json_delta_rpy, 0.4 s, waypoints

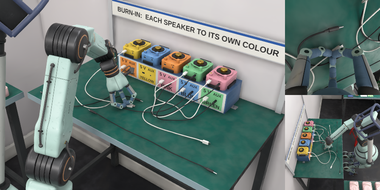R 434 64 2, 13 -35 -93, -64 -75 19, 1, tips 0 -10 132, 6 3 129, -8 6 131. Base. Camera -481 -704 828, 67 50 -54, 60 -80 1

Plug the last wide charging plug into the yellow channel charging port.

{"arm": {"position": {"x": -0.1, "y": 1.0, "z": 11.8}, "grip": 0.00, "thumb": {"thumb_x": 0.0, "thumb_y": 5.0, "thumb_z": -2.9}, "index": {"index_x": -3.8, "index_y": -1.7, "index_z": -1.5}, "middle": {"middle_x": 4.4, "middle_y": -3.5, "middle_z": -3.9}}}
